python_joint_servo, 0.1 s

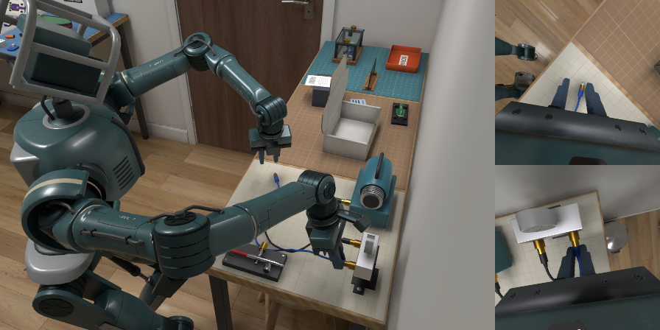R joints 115 39 -124 82 -86 70 70, 588 -291 925, 27 -17 -95, -50 -87 2, 11. L joints 108 14 -111 81 -77 91 152, 499 94 920, 0 28 -96, 100 1 1, 30. Torso joints 316. Base. Camera 341 -828 1684, 8 76 -64, 99 -14 -4
right.servo_j([2.000, 0.675, -2.158, 1.435, -1.507, 1.221, 1.229])
right.gripper.move(0.011)
left.servo_j([1.885, 0.240, -1.937, 1.407, -1.350, 1.596, 2.661])
left.gripper.move(0.030)
torso.move(0.316)
base.move(0.000, 0.000, 0.000)

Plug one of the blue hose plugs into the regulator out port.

right.servo_j([2.002, 0.682, -2.150, 1.442, -1.505, 1.223, 1.230])
right.gripper.move(0.000)
